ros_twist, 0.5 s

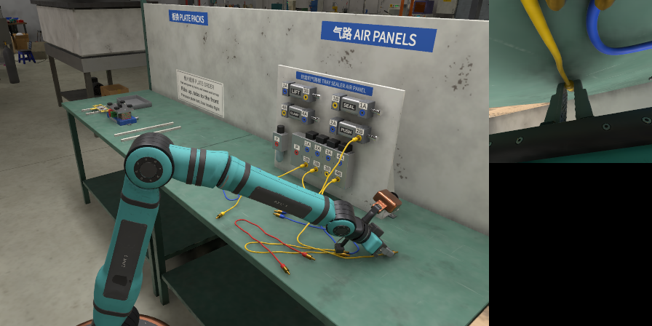R 905 -143 866, 77 -6 -63, 8 100 0, 12. Base. Camera 214 -944 1597, 25 88 -41, 96 -28 0

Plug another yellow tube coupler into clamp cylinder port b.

twist: {linear: {x: -0.035, y: 0.000, z: 0.062}, angular: {x: 0.00, y: 0.00, z: 0.00}}
gripper: {position: 0.000}
cmd_vel: {linear: {x: 0.000, y: 0.000}, angular: {z: 0.000}}
